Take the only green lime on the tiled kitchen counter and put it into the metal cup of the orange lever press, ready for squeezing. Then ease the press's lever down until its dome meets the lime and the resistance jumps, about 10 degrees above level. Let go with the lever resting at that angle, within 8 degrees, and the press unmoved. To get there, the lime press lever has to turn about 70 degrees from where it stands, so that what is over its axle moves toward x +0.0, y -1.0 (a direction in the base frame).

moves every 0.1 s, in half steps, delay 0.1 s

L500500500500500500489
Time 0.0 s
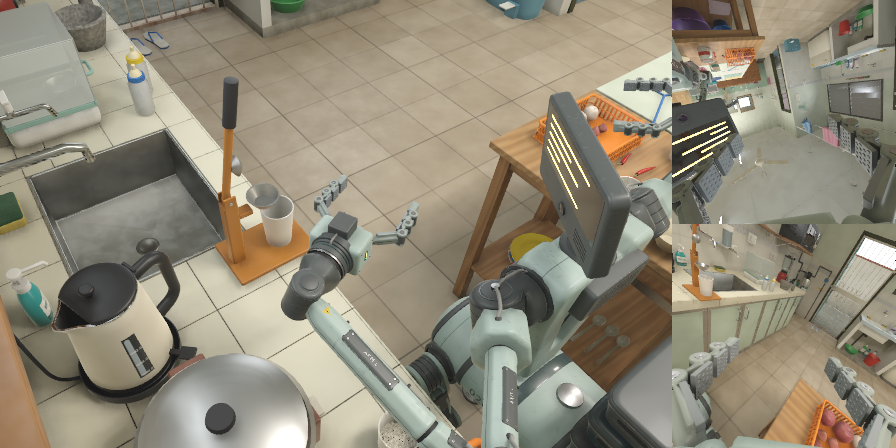C548 R658657481416529546542482589116e735707497 L527652405547507588412501547116e559670297

L500518493489498502500e504504498
L502548482473496509478e508510495
L501568472457496515500e509512494
L501580468448494519469e502512497
L501580465442494520500e495512497
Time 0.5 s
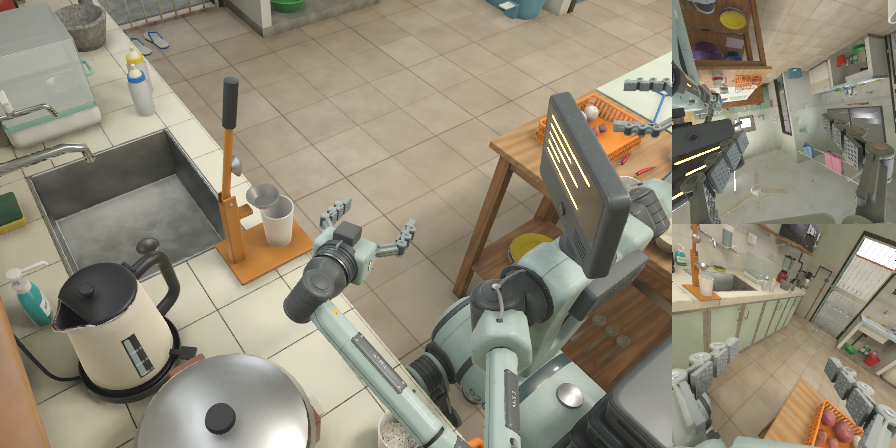C548 R658657481416529546542482589116e735707497 L527663401543532584410505544098e561672296

L500576462441494519481e486510500
L499572464441492519500e492490505
L499568464442494520484e492480509
L499562464441494522500e490472512
L496558465441494519500
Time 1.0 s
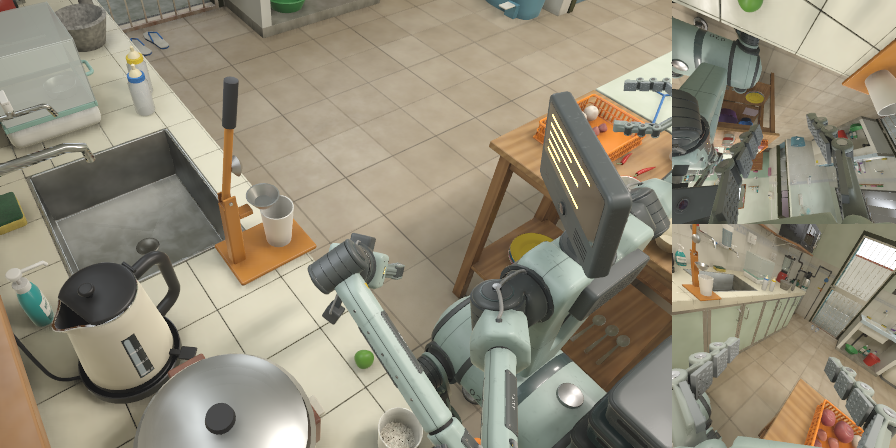C548 R658657481416529546542482589116e735707497 L527685389525582551406509532062e559670297

L498552466441492519500
L499550464442494520500e494450525
L498546466442494520500e478458527
L495542466442492520500
L496536469446492518500
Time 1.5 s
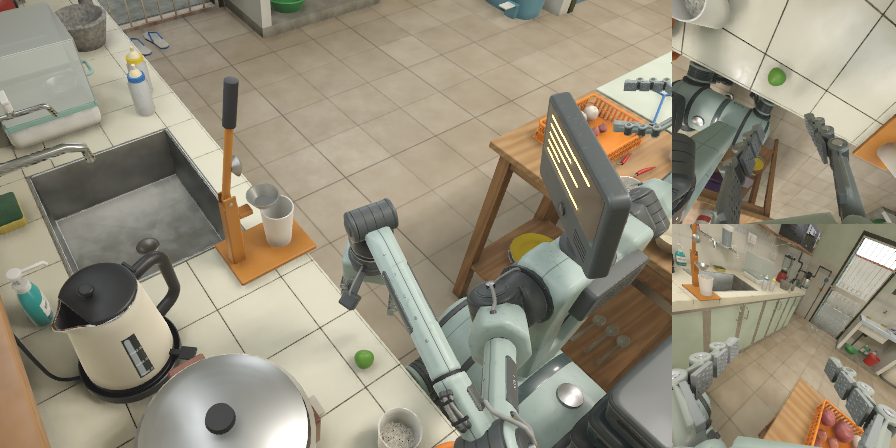C548 R657657481416529546542482589116e735707497 L526699380505600498402505521062e557655304

L498530473453494515500
L498522480464496513500
L500514486473498509500
L501508491482498505500
hold
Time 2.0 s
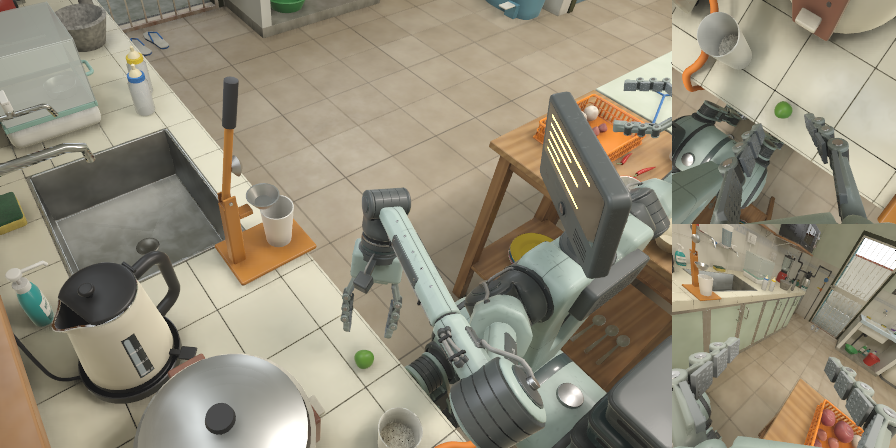C548 R658657481416529546542482589116e735707497 L526704375494594466401500516062e555642314

hold
L499504497
L499520494
L499536487
L496546483
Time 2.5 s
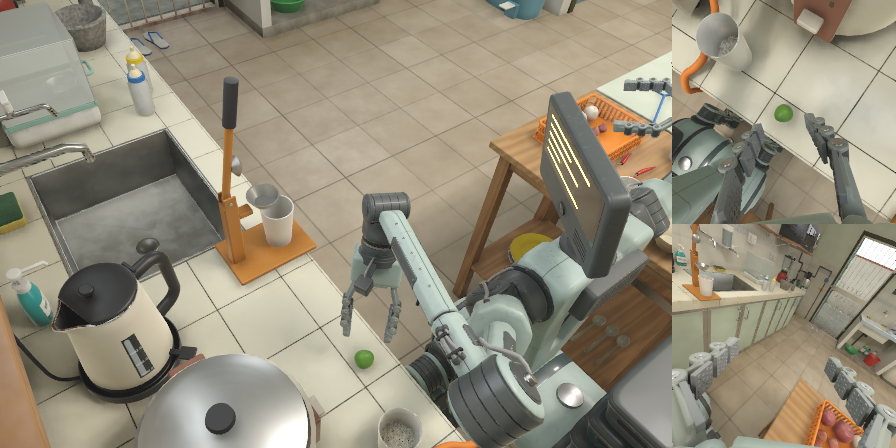C548 R658657481416529546542482589116e735707497 L525709373495594466401500516062e554644313

L496548483e503514488
L498542485
L500532488500500500488
L500522493
L499514494500500500466
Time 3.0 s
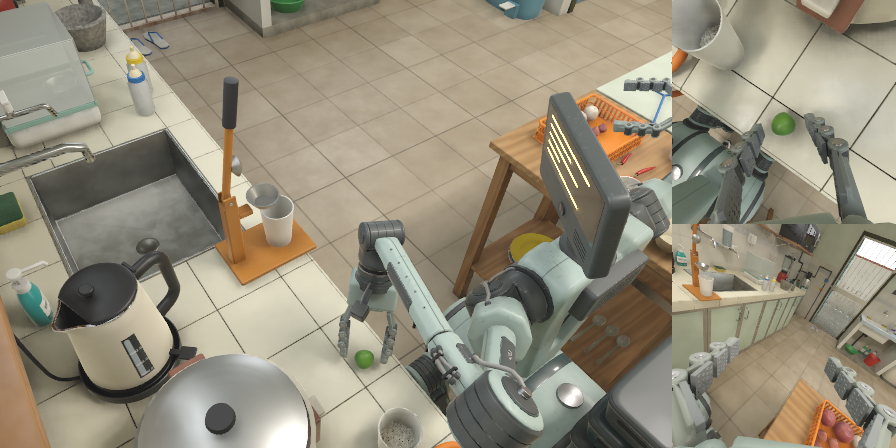C548 R658657481416529546542482589116e735707497 L525719369495594466401500516062e554647310

L499508497
L500504500
L500502500
hold
hold
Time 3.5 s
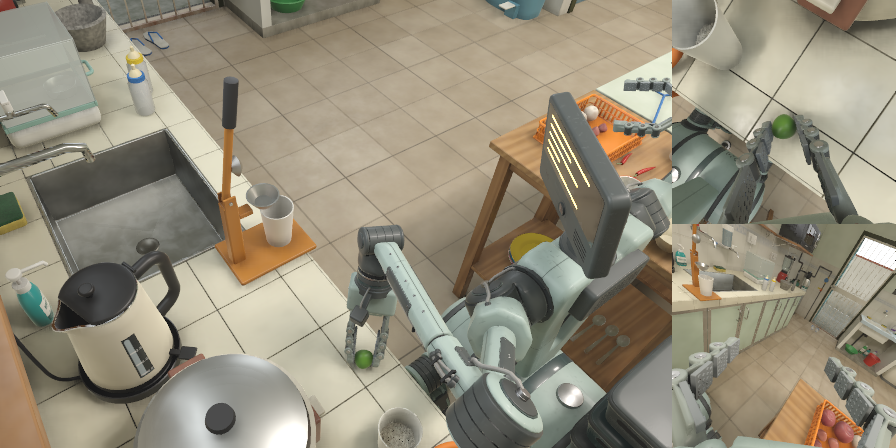C548 R658657481416529546542482589116e735707497 L525720369495594466401500516033e554647310

hold
L484476511500510500500
L470450526499522502500
L461438544499530502500
L455438557499534502500e450484537
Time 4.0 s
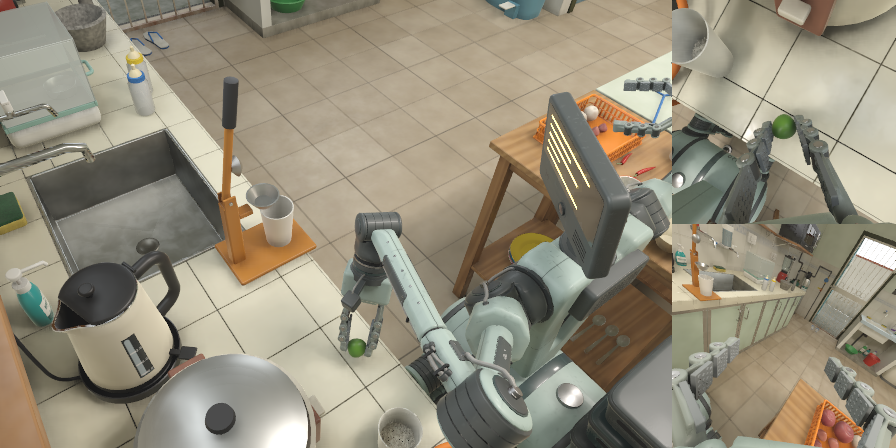C548 R658657481416529546542482589116e735707497 L519711374489594467405499530033e549647313

L453442567499536502500e448478548
L454446573499536502500e452476553
L456448574499538502500e460476553
L457450572501538503500e468476551
L456454569501538503500e475478548
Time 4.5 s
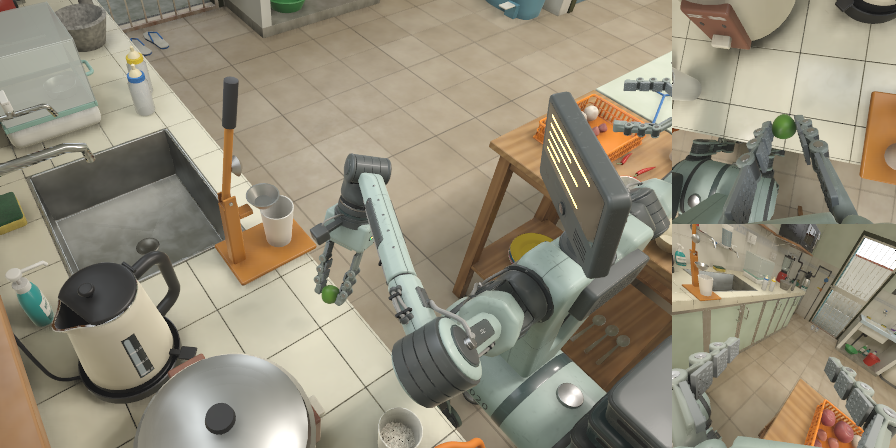C548 R658657481416529546542482589116e735707497 L507696394477593471421499561033e537640328

L457454568501538503500
L458456566501538503500
L460456563501538503500
L461458558501538503500
L463460555500536504500
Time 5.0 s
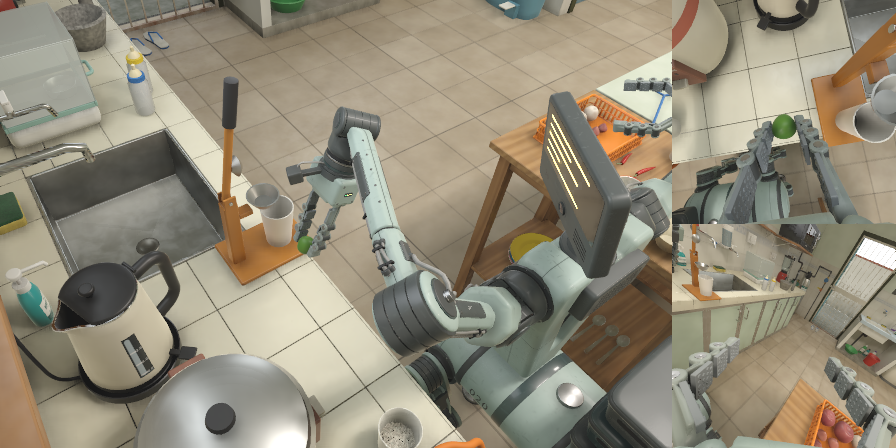C548 R658657481416529546542482589116e735707497 L496684411467593481447499585033e532635340

L463464550500536504500
L465466549501538503500
L467470545499538502500
L469474542499538502500
L469476537501536503500
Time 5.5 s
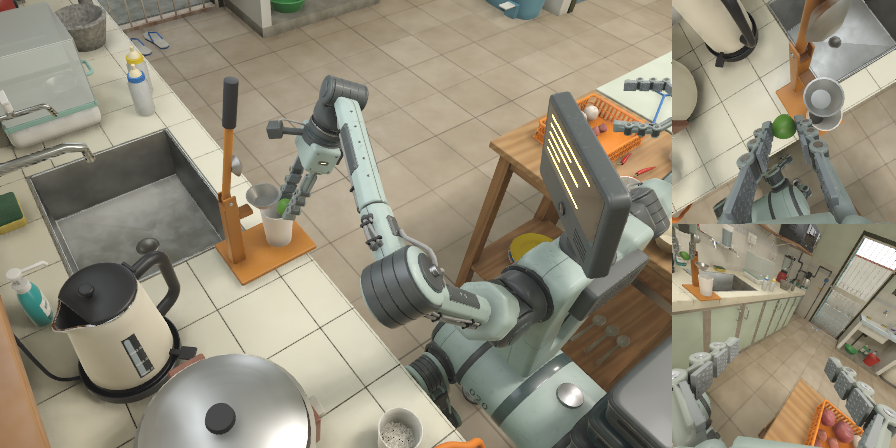C548 R658657481416529546542482589116e735707497 L486675425461592493480499598033e529634347

L471480534500536504500
L474486533500536504500
L476490530501536503500
L478496524499532502500
L483500520499528502500
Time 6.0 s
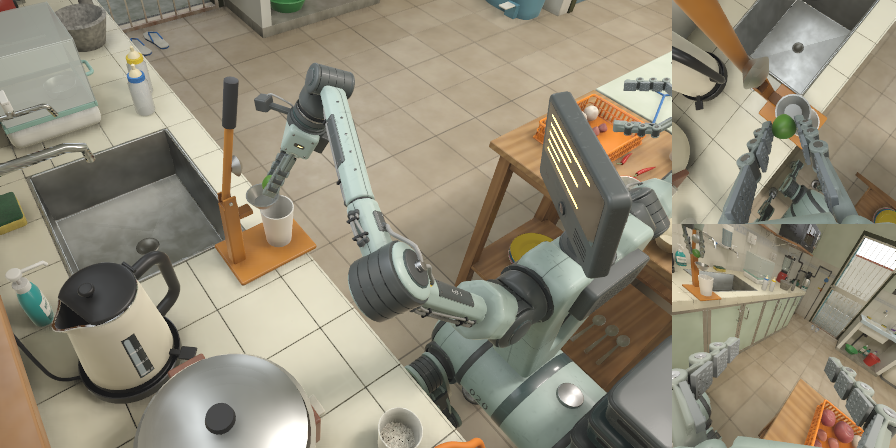C548 R658657481416529546542482589116e735707497 L479671433459591506514500599033e525636350

L488500516501522503500
L492502509502516501500
L497502505500508500500
hold
hold
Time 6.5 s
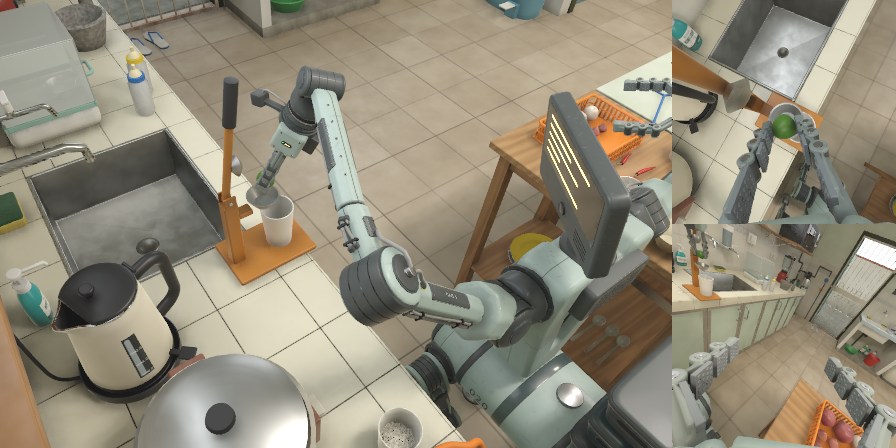C548 R657657481416529546542482589116e735707497 L477671436459591511526500597033e523638349

L500500500
L498504499
L494516501500502500500
L493530503
L492534502
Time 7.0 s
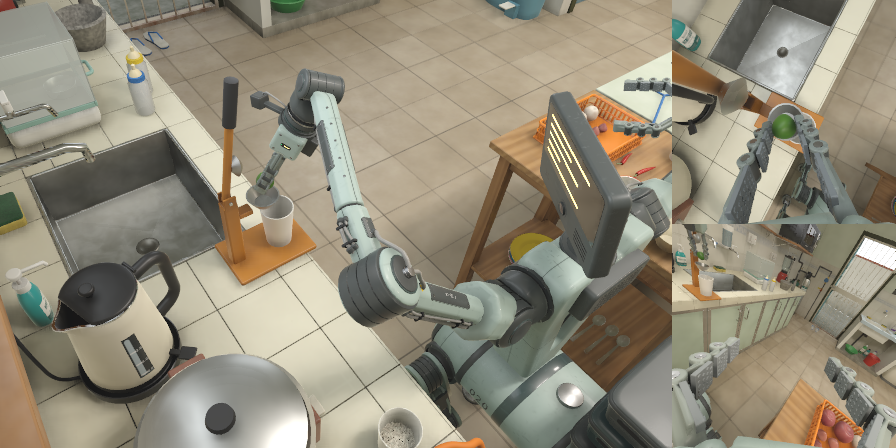C548 R658657481416529546542482589116e735707497 L476675436459591511527500596033e522639349

L493530503
L494520501
L494512501500500500519
L499508502
hold
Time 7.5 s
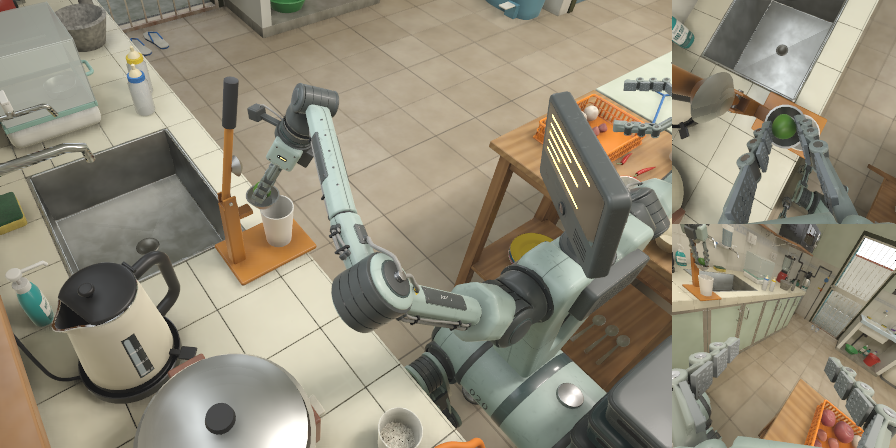C548 R658657481416529546542482589116e735707497 L475680437459591511527500596035e521641349

L500502500
hold
hold
hold
hold
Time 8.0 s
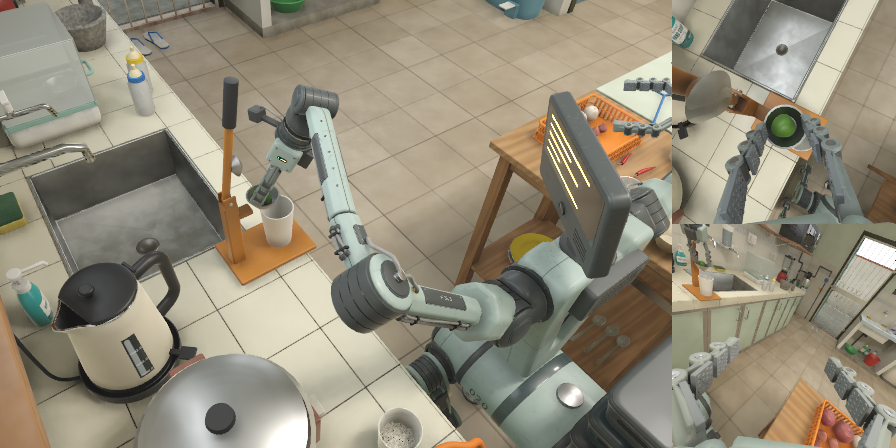C548 R658657481416529546542482589116e735707497 L475681437459591511527500596052e521641349

hold
L506476490501506506500
L513450480501514510500
L517432473502522515500
L512428470501524517500
L507424467501524517500
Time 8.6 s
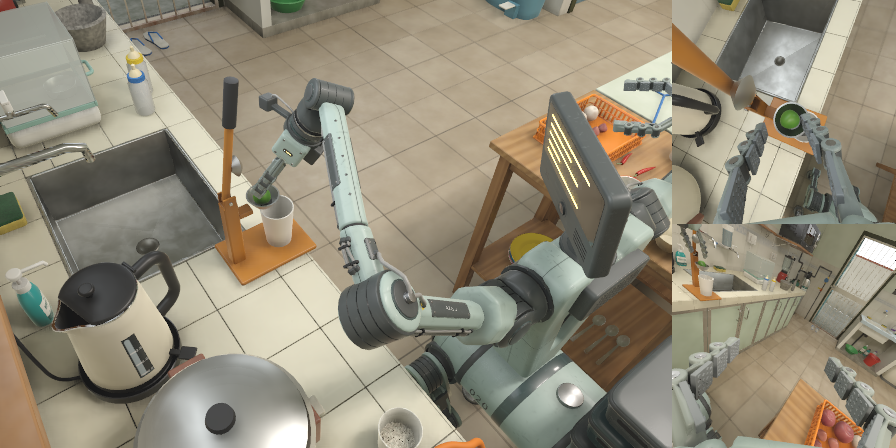C548 R658657481416529546542482589116e735707497 L478667431452586519541503591052e524643341

L503422469501526517500
L499422471502526520500
L494422472502526520500
L490420475501524517500
L488422481501524517500
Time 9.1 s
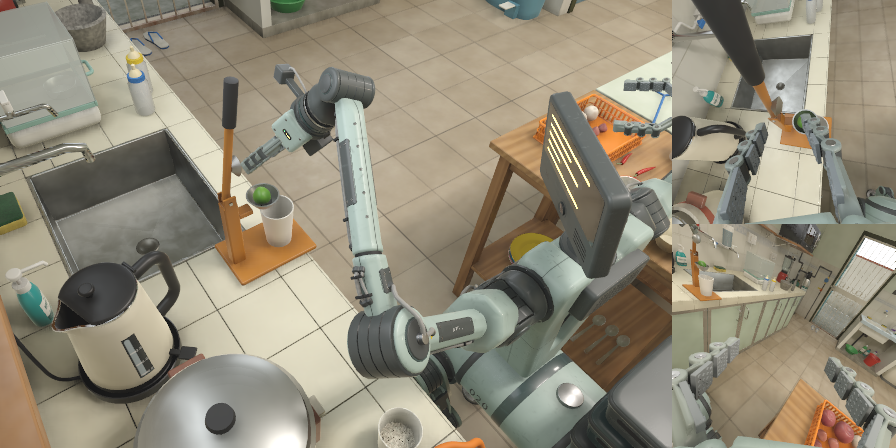C548 R658657481416529546542482589116e735707497 L477647424445577533560509580052e526646334

L490432486501520517500
L489444491501516513500e499500502
L492456495501512510500
L494470498500508507500
L498484499
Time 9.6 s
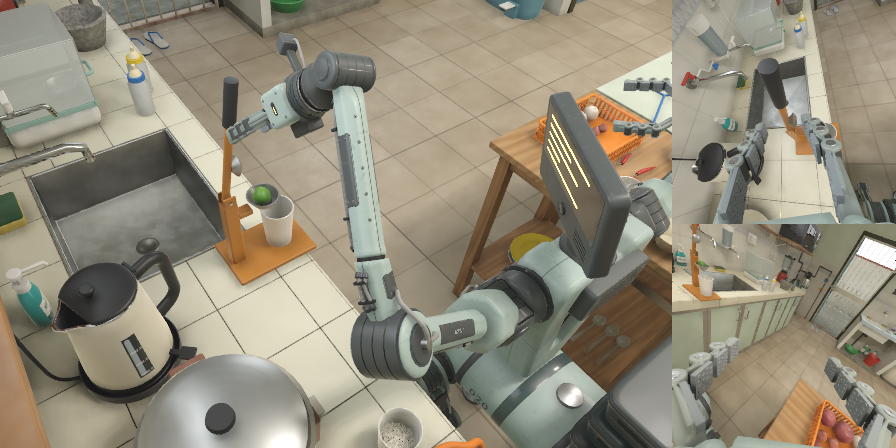C548 R658657481416529546542482589116e735707497 L475630420442569543571517568052e527645333

hold
hold
hold
L490500512
L477500526500502500500
L471500531
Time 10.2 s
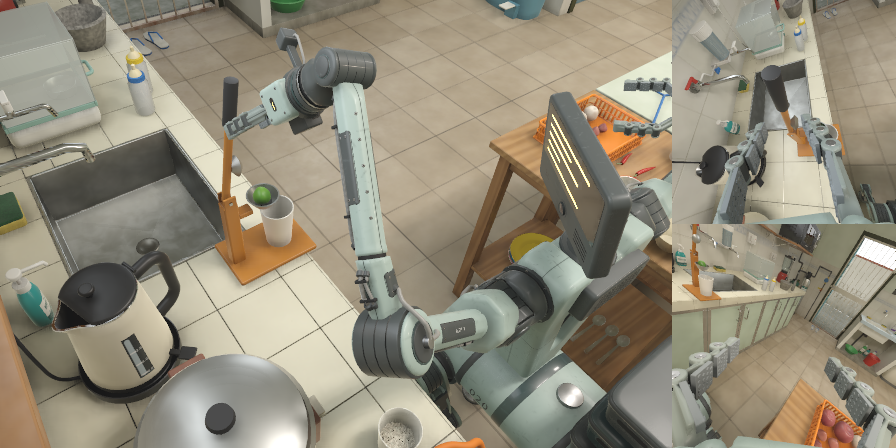C548 R658657481416529546542482589116e735707497 L473630422442569543571517568052e527643335

L470498528
L474498526
L479500522502500501488
L488500516
L493498507500500500463
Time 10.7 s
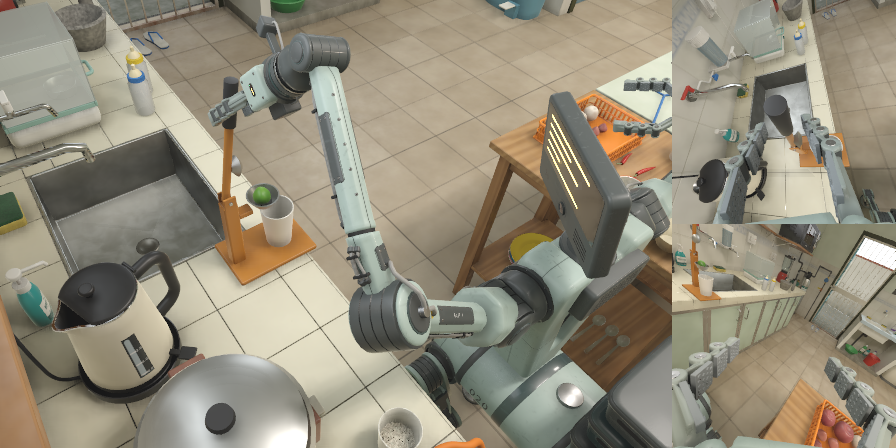C548 R658657481416529546542482589116e735707497 L466630429442569544572517568052e526640341

L495498504
hold
L499502502
hold
hold
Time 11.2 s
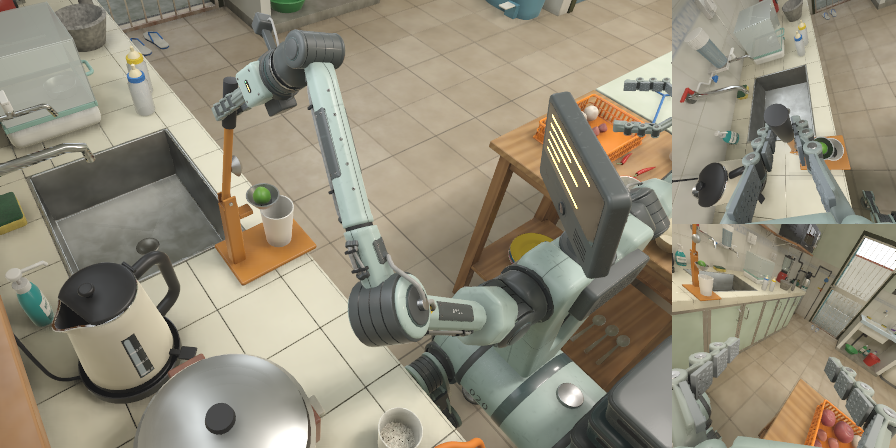C548 R658657481416529546542482589116e735707497 L465630430442569544572517568023e526640342

L511504509496500507500
L524506518490500515500
L535512527486500522500
L542516531482500524500
L543522532481500526500
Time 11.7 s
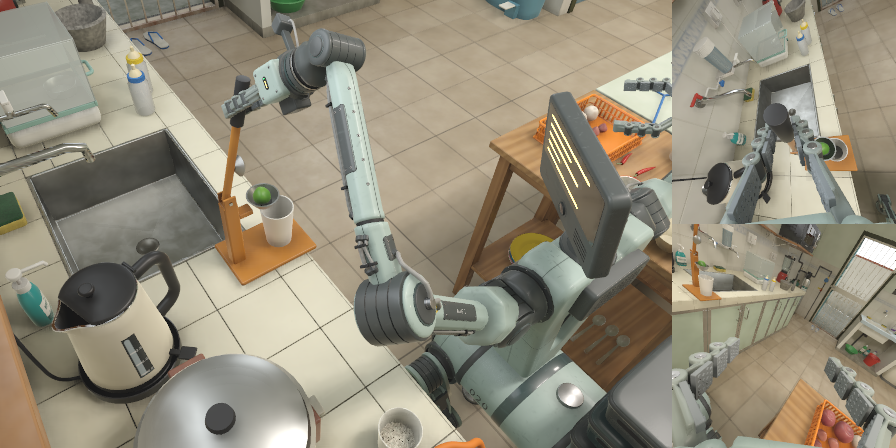C548 R658657481416529546542482589116e735707497 L471631435433564538568532566023e529637341

L543524532480500525500e515480510
L542528531480502525500
L540532530480502525500
L538536529481502523500e503490521
L535538527481502523500e491496525
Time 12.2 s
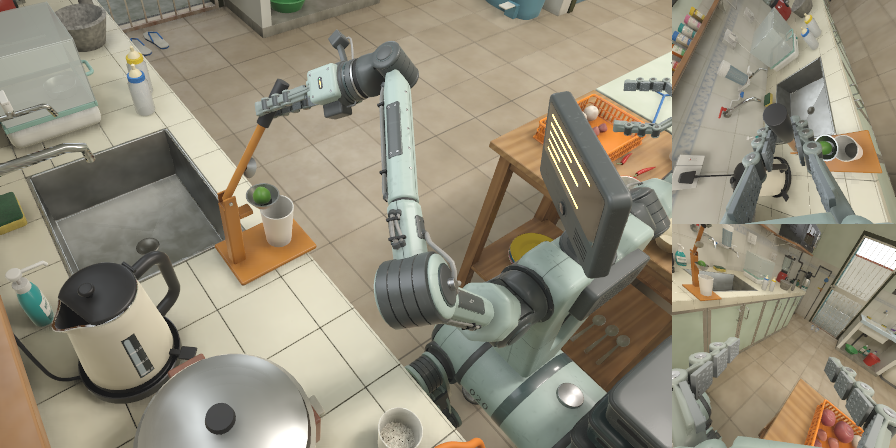C548 R658657481416529546542482589116e735707497 L483639443417549526554561558023e533631346

L534542524481502523500e485496531
L531544522481502523500e488494535
L529546521481502523500e484498540
L528548520481500523500e486498545
L524552518481500523500e482500550
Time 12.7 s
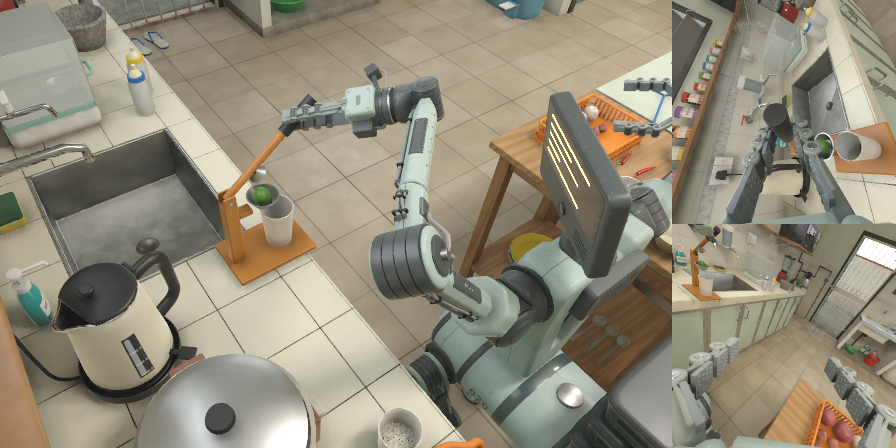C548 R658657481416529546542482589116e735707497 L492651450406530519535583544023e530629357

L521552516481502523500e485498550
L516548512483502520500e494492546
L514542509485500516500e491498544
L510536506487500513500e483510539
L507532504488500511500e489508533
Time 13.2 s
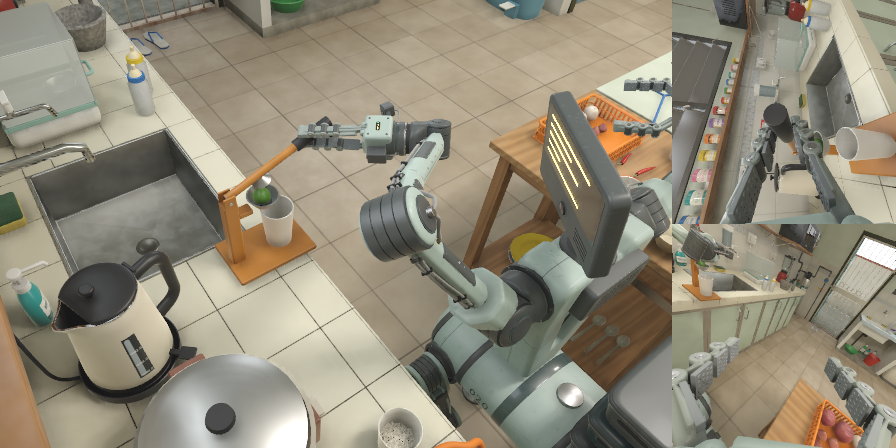C548 R658657481416529546542482589116e735707497 L497663453402510515514594529023e527629371

L505526503490500508500e496500526
L503520502491500506500
L502516501494500506500
L502514501495500504500
L500512500496500502500e492508509
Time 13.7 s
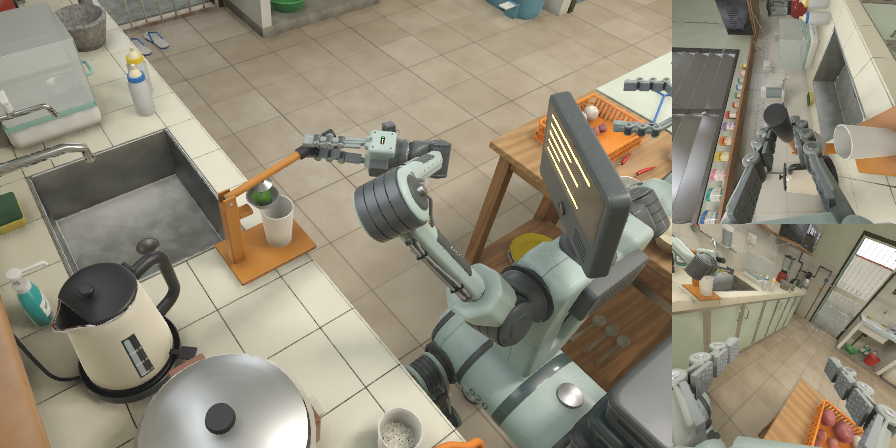C548 R658657481416529546542482589116e735707497 L499669454401502515505597522023e528628377

L500510500497500501500e487512506
L500508500497500501500
hold
hold
L498502499499500497529
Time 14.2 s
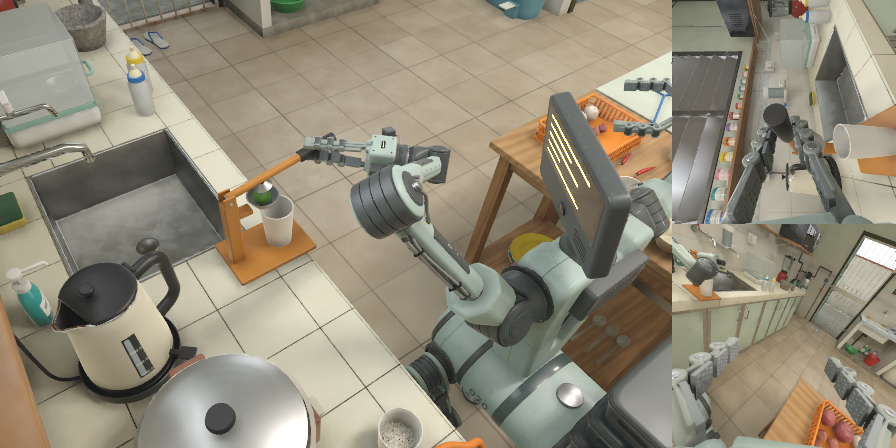C548 R658657481416529546542482589116e735707497 L499670454401500515503598521023e526629379

L498500499500500496500
hold
hold
hold
hold
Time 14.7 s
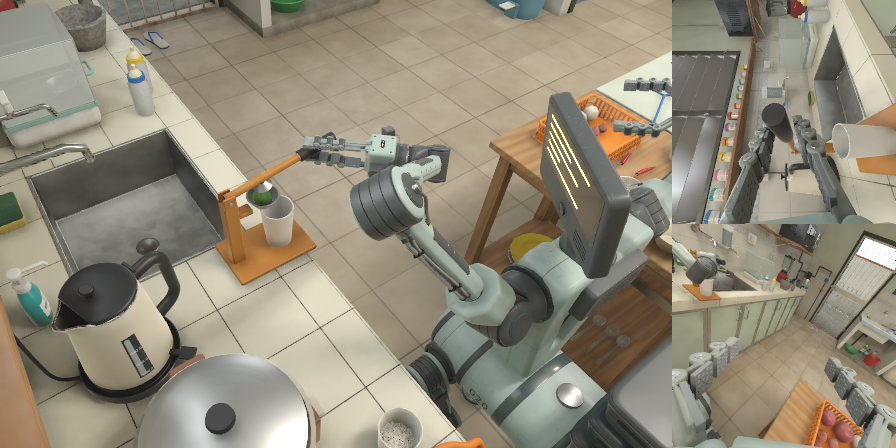C548 R657657481416529546542482589116e735707497 L499671454401502515505598521040e526629378

hold
hold
hold
L516496482499502494500
L532492464498502489500
L543478454497504482500e505502437
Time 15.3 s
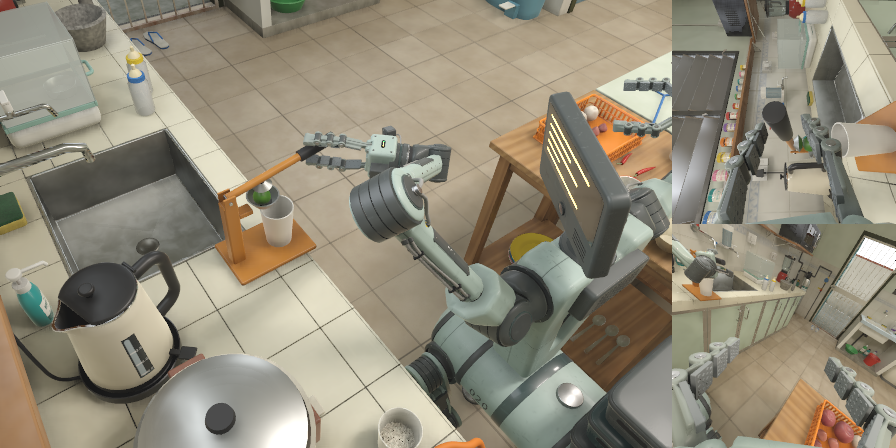C548 R657657481416529546542482589116e735707497 L500670453401504515507598520052e526629376

L548466457496504476500e504506427
L542464463497504475500
L535466470496504476500
L527474477496502483500
L521482482498500489500
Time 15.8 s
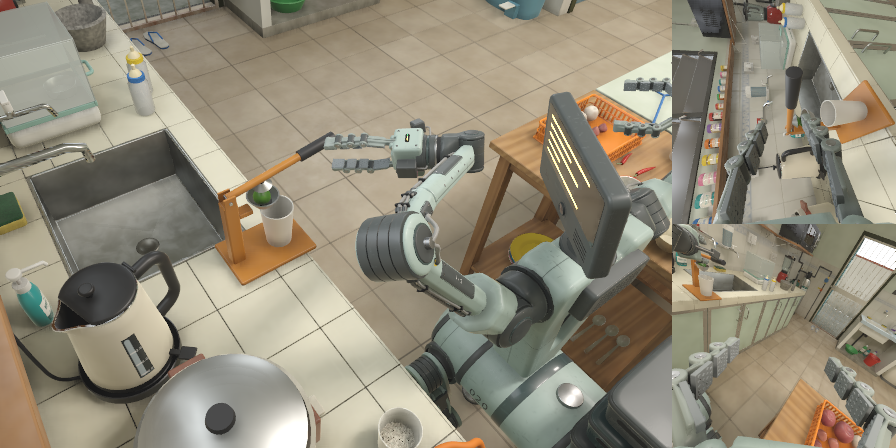C548 R658657481416529546542482589116e735707497 L512661441405526519529594516052e529631356

L511492490498500492500
hold
hold
hold
hold
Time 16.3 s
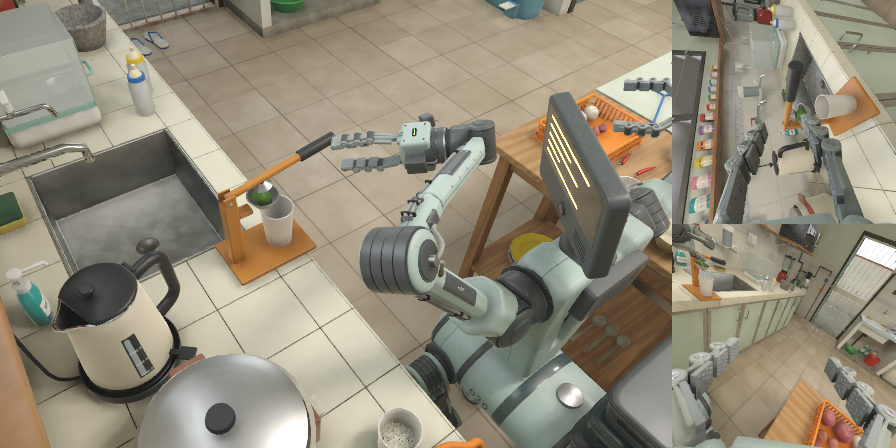C548 R658657481416529546542482589116e735707497 L514660439407530519533593515052e529631355

hold
hold
hold
hold
hold
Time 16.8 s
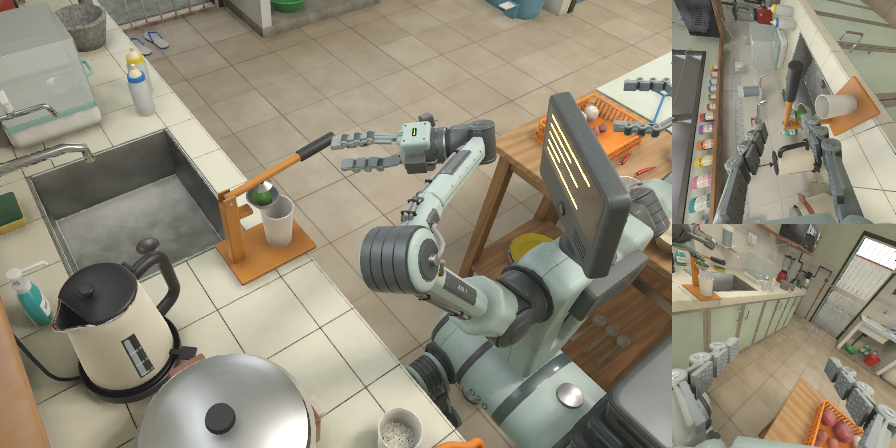C548 R658657481416529546542482589116e735707497 L514660439407530519533593515052e529631355

hold
hold
hold
hold
hold
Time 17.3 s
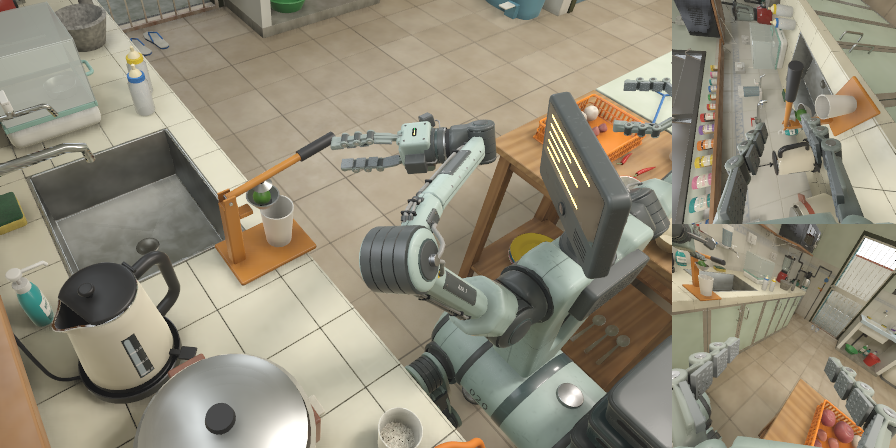C548 R658657481416529546542482589116e735707497 L514660439407530519533593515052e529631355

done
